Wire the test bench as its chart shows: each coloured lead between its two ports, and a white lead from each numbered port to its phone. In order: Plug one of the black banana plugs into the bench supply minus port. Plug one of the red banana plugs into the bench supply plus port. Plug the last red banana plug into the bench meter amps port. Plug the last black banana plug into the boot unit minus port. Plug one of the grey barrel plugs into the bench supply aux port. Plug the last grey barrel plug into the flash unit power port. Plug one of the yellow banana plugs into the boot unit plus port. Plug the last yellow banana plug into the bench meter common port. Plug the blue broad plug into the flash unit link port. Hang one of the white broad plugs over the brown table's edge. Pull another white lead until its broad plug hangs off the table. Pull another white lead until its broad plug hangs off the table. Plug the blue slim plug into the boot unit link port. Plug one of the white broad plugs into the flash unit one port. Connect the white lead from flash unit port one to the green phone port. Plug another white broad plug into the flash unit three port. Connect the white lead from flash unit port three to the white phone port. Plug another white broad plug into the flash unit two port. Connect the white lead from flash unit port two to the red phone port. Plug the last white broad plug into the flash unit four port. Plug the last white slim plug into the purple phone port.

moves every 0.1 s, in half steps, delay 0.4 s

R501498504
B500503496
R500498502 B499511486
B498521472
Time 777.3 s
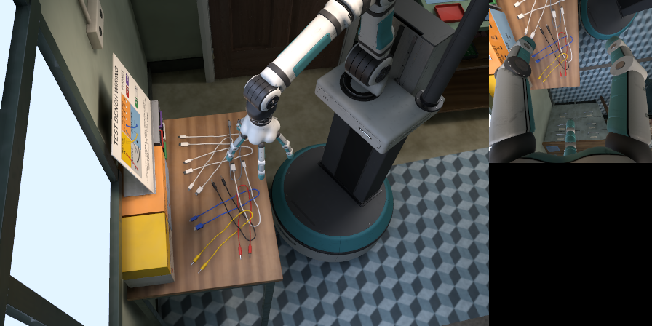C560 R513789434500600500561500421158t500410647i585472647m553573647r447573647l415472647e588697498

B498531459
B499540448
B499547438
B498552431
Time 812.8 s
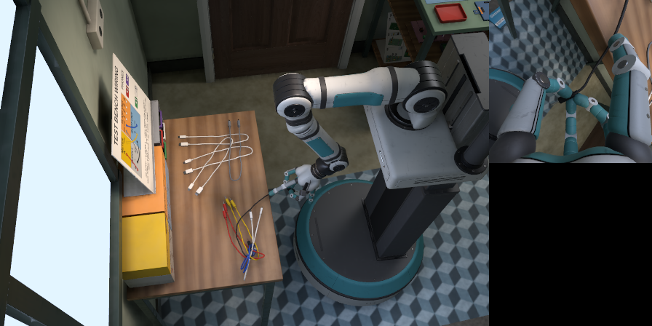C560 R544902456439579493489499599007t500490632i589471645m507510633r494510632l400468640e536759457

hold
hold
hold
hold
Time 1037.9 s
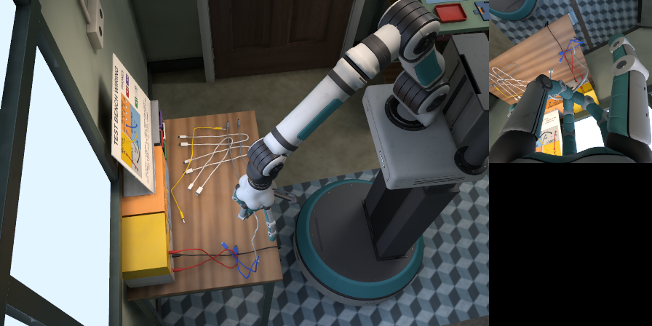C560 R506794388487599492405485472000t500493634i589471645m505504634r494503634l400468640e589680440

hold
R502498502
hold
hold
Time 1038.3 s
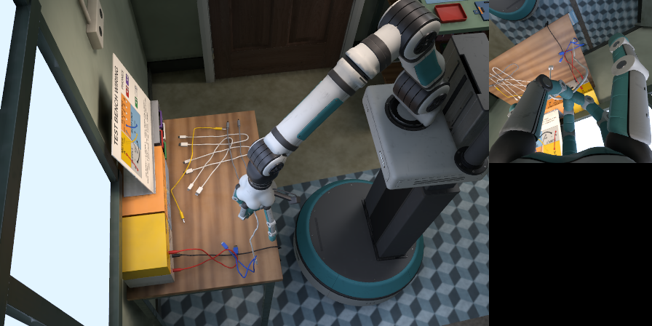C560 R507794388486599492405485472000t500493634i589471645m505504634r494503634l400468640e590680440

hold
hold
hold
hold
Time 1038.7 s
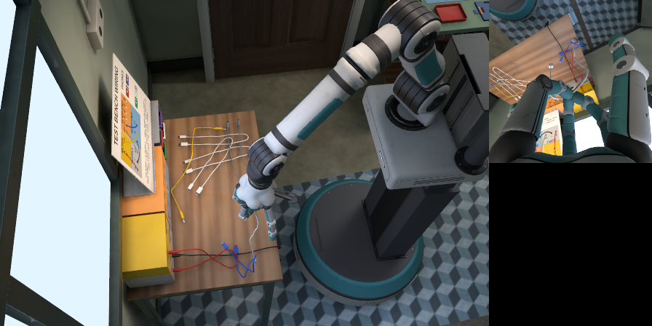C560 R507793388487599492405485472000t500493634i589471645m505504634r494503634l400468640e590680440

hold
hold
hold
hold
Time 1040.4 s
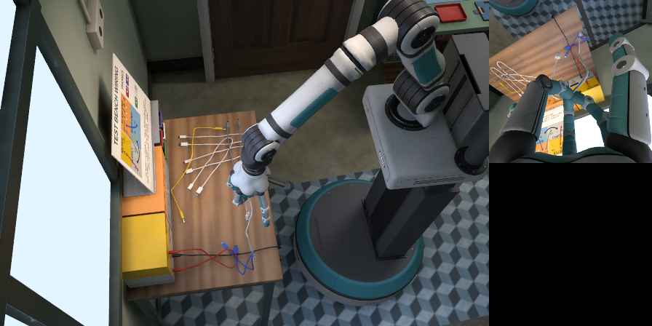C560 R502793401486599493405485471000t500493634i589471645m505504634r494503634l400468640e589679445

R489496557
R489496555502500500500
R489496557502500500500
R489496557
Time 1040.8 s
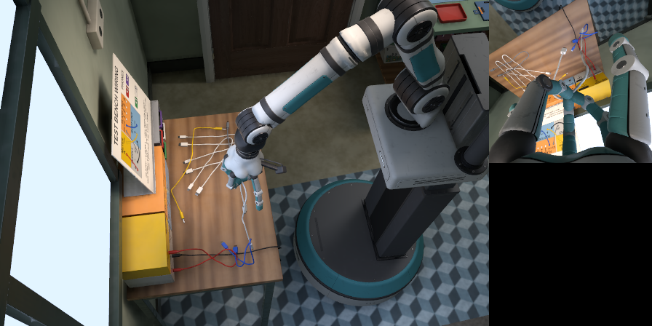C560 R498792411485599494406484471000t500493634i589471645m505504634r494503634l400468640e589678448

R489496557502500502500
R489496555
R490496547502500500500
R494496535
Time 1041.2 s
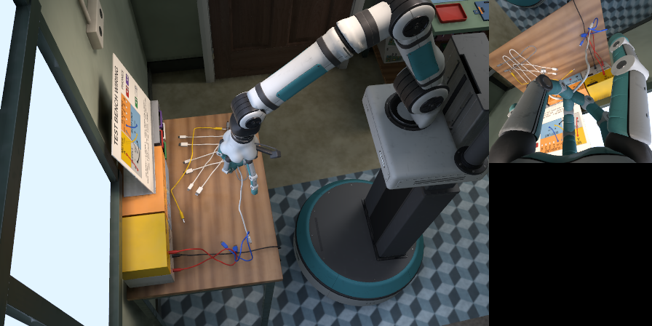C560 R495792423485599496405485472000t500493634i589471645m505504634r494503634l400468640e589678452

R498498520502500500500
hold
hold
hold
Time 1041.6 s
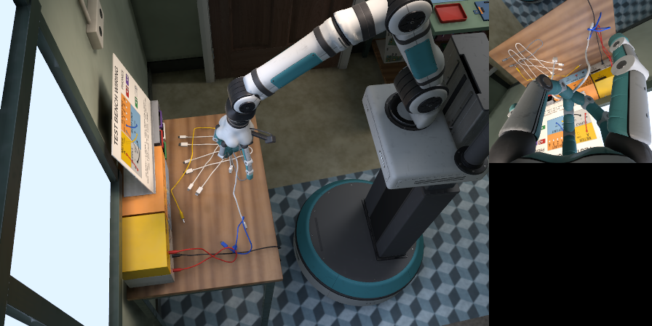C560 R492791435485599497405484471000t500493634i589471645m505504634r494503634l400468640e588678455

hold
hold
hold
hold
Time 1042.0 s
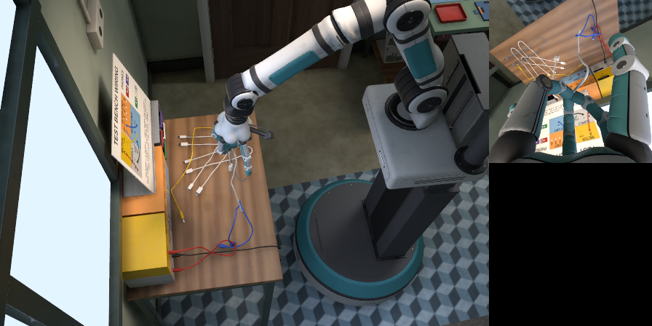C560 R492791436485599497405485471000t500493634i589471645m505504634r494503634l400468640e588678455

hold
hold
hold
hold
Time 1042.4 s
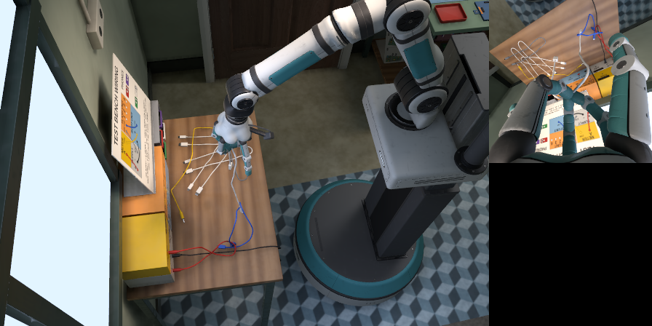C560 R492791436485599498405485471000t500493634i589471645m505504634r494503634l400468640e588678455

hold
hold
R498498516
R492498533
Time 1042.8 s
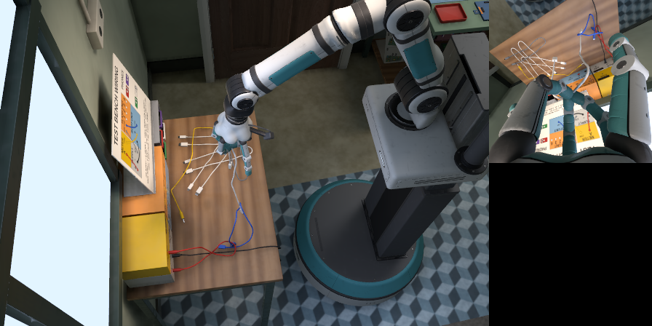C560 R492791436485599498405485471000t500493634i589471645m505504634r494503634l400468640e588678455

R483500554500502500500
R475502571502502500500
R472502581
R472500583502500500500
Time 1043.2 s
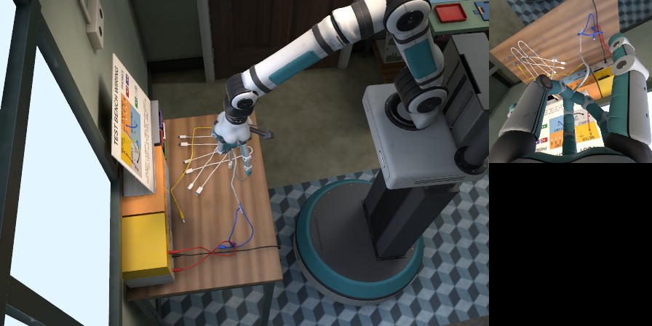C560 R491791437485599498406485471000t500493634i589471645m505504634r494503634l400468640e588678456

R473500583
R476500582504500500500
R478502580
R480502578
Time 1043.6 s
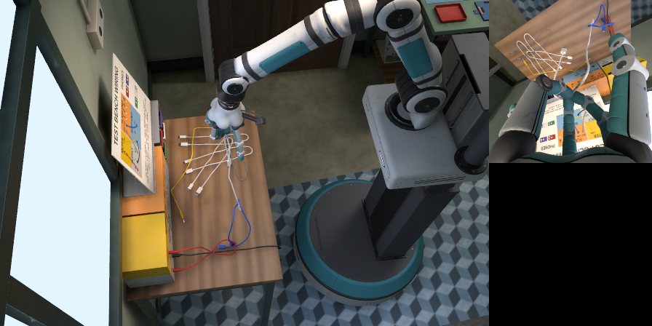C560 R485792454485599498405485472000t500493634i589471645m505504634r494503634l400468640e583680461

R483502574502500500500
R483500572
R483500572502500500500
R485500573504500500500
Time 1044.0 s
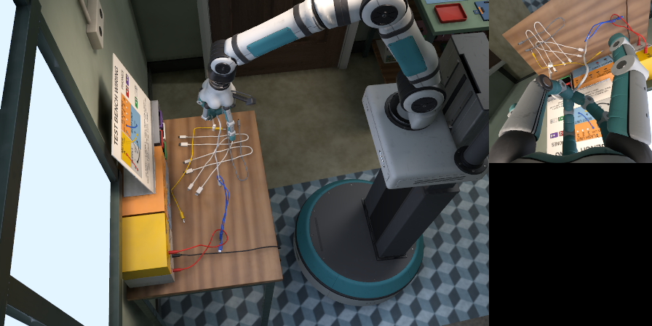C560 R479793471485599500405486472000t500493634i589471645m505504634r494503634l400468640e578683466

R487502571
R487500571
R487500573502500500500
R487500569504500500500
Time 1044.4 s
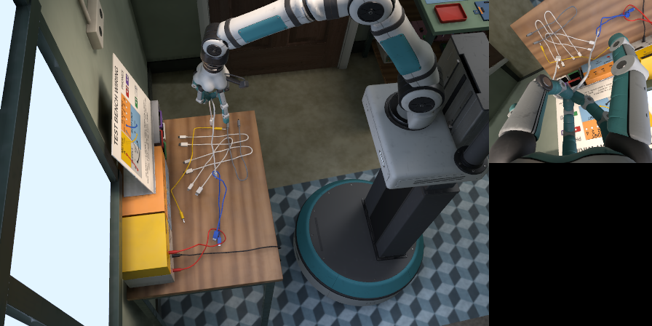C560 R475793487485599501405486471000t500493634i589471645m505504634r494503634l400468640e574686472

R489500555
R493500537
R500498518
hold
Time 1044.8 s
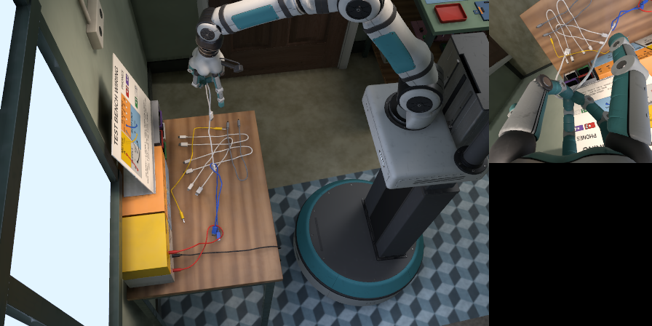C560 R472794500485599502405486471000t500493634i589471645m505504634r494503634l400468640e571689476

hold
hold
hold
hold
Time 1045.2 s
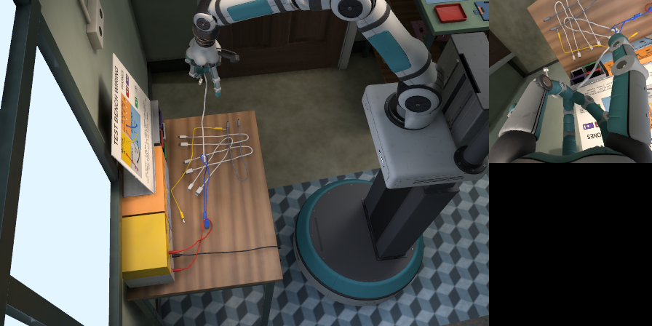C560 R469794509485599503405487471000t500493634i589471645m505504634r494503634l400468640e569692480

R502498500
hold
R502498498
hold
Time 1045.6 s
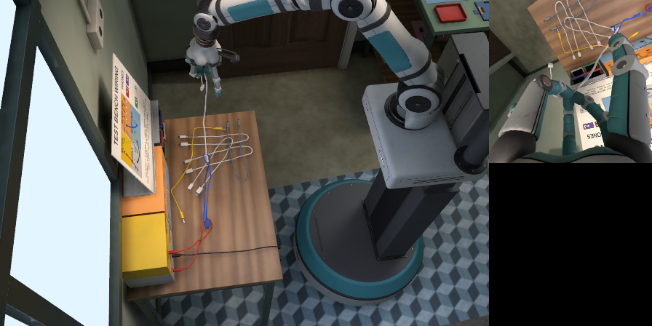C560 R469794509485599504405487471000t500493634i589471645m505504634r494503634l400468640e569692480

hold
hold
hold
hold
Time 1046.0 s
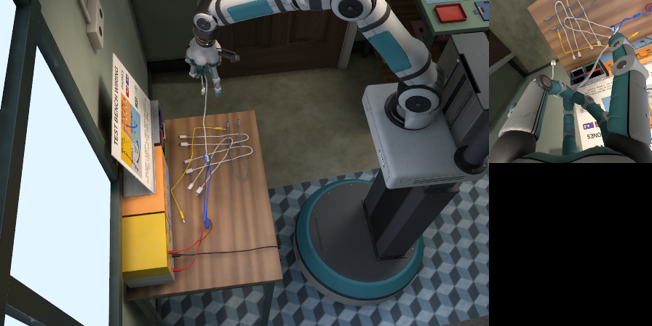C560 R469794509485599504405487471000t500493634i589471645m505504634r494503634l400468640e569692480

hold
hold
hold
hold
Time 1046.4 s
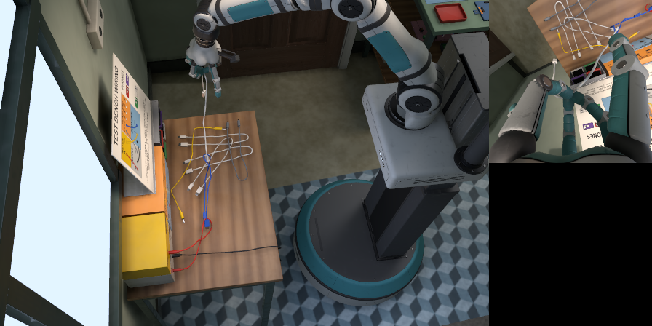C560 R469794509485599504405487471000t500493634i589471645m505504634r494503634l400468640e569692480

hold
hold
hold
hold
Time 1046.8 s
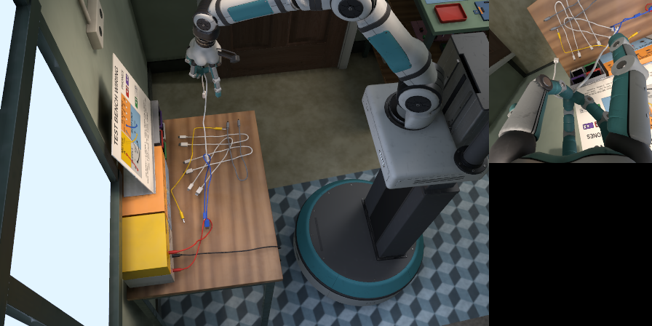C560 R469794509485599504405487471000t500493634i589471645m505504634r494503634l400468640e569692480

hold
hold
hold
hold
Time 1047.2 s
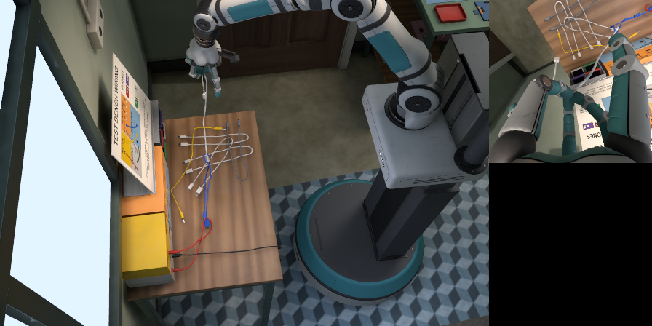C560 R469794509485599504405487471000t500493634i589471645m505504634r494503634l400468640e569692480

R504488499500500502500
R506476497
R509466495502500502500
R509462493501500504500
R509462491
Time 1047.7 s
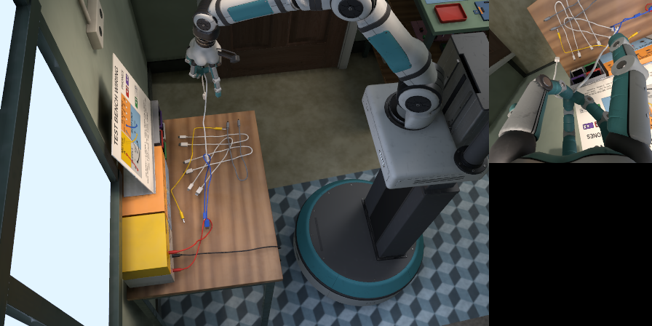C560 R469794509485599504405487471000t500493634i589471645m505504634r494503634l400468640e569692480

R511460491500500504500
R509460493501500504500
R509460495501500504500
R509462493501500504500
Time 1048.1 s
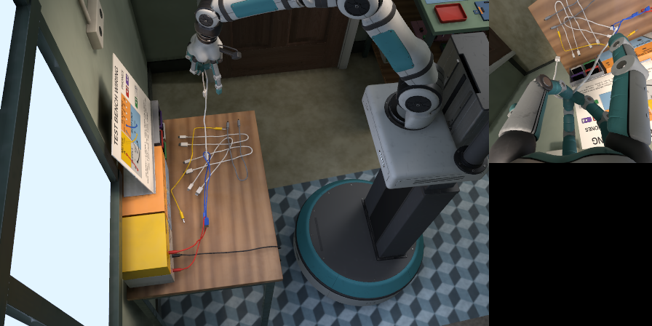C560 R471787508482598504406484471000t500493634i589471645m505504634r494503634l400468640e573688478

R511462493501500504500
R511460493501500504500
R511460493500500504500
R509460493500498504500
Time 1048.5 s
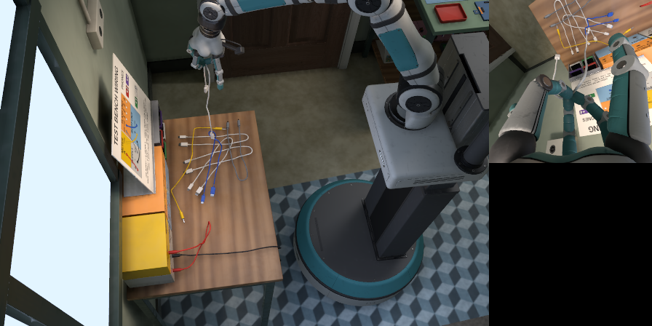C560 R472779506479598505406482471000t500493634i589471645m505504634r494503634l400468640e579684476

R509462493501498504500
R509462493501500504500
R511460493501500504500
R511460493501500506500
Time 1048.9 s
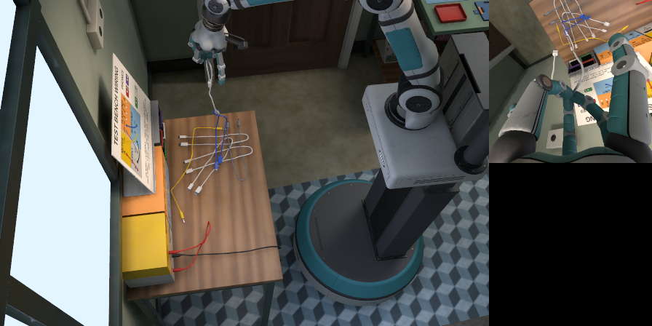C560 R474772505476597505407479471000t500493634i589471645m505504634r494503634l400468640e582681475

R509462493
R509468495500500504500
R506474497500500504500
R506484499
